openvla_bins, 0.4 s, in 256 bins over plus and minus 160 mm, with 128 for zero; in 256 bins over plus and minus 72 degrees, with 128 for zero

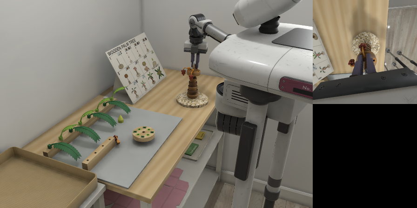R 197 -199 1634, 1 88 47, 95 14 -27, 11. Base. Camera 774, -1 -89 -46

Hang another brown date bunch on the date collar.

127 134 131 127 124 126 55 128 128 128
